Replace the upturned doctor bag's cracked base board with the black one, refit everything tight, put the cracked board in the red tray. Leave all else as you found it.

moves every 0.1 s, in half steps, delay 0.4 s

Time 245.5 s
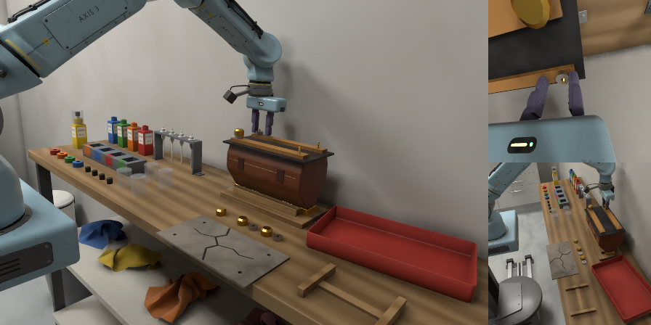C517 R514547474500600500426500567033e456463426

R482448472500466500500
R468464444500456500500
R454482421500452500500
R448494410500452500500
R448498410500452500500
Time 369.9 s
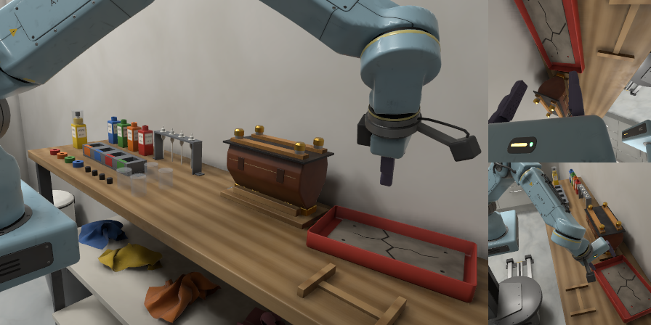C517 R558543370523591534449541424072e475463376

done
